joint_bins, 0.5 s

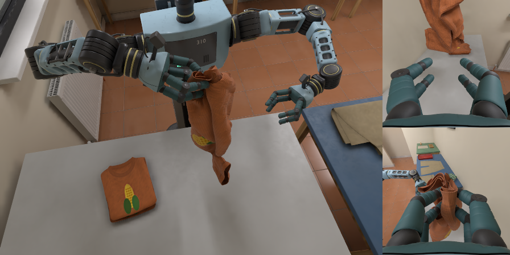R joints 132 55 -95 102 143 -46 68, 469 -49 1375, 34 87 -35, 93 -35 2, 2, tips 16 -6 131, 19 12 132, -19 9 132, -19 -8 131. L joints 133 99 -137 117 156 -55 0, 418 223 1104, 26 -93 -25, -96 -23 -14, 49, tips 19 33 131, 19 -33 131, -19 -33 131, -19 33 131. Torso joints 715. Base. Camera 810 -125 1753, -53 7 -84, 23 97 -6

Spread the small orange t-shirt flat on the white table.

128 128 128 128 128 128 128 0 128 128 128 128 128 128 128 128 128 128 128 128 110 105 157 126 89 119 128 114 128 128 128 128 128 128 128 128 128 128 128 128 128 128 128 128
